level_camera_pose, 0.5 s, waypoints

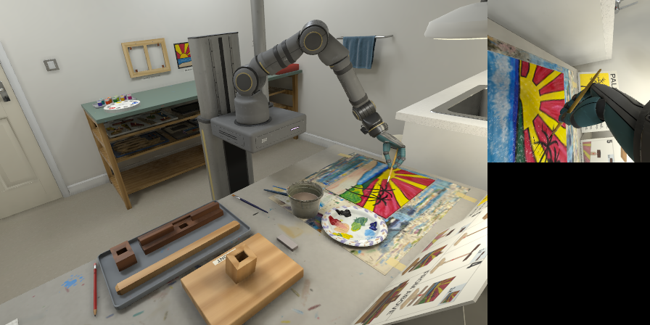R 472 487 848, -17 88 -43, 93 0 -36, 0, tips 13 35 105, 17 45 105, 3 46 106. Base. Camera 551, -4 45 89, 100 10 0
R618622462483588457593500464000t500500500i500500500m500500500 B500500500

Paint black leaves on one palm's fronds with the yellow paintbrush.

R620623462483588456594500465000t499505498i500498499m501495497
